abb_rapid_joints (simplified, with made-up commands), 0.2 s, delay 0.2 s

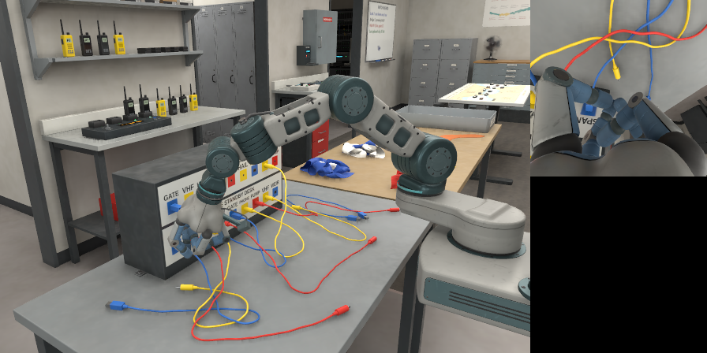R joints 15 -67 47 72 16 41 -24, 628 356 100, 36 12 -93, 41 87 27, 8, tips 0 -25 127, -23 0 98, 0 2 147, -13 0 154. Torso joints 585. Base. Camera -8 963 571, 54 -78 -31, -83 -56 -2
MoveAbsJ [14.7,-66.8,47.4,71.5,16.3,41.1,-23.5], v10, fine, tool0;
g_MoveTo 7.8;
Set_thumb [0.0,-24.6,127.0];
Set_index [-23.4,0.0,98.5];
Set_middle [0.0,2.1,147.3];
Set_ring [-13.3,0.0,154.0];
Set_torso [585.4];
Set_base [0.0,0.0,0.0];

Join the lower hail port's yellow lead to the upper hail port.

MoveAbsJ [13.5,-65.5,44.8,70.6,17.3,44.7,-25.0], v60, fine, tool0;
g_MoveTo 4.3;
Set_index [-23.4,0.0,98.4];
Set_middle [0.0,-1.4,145.0];
Set_ring [-6.8,0.0,150.6];
Set_base [-0.1,0.0,0.0];
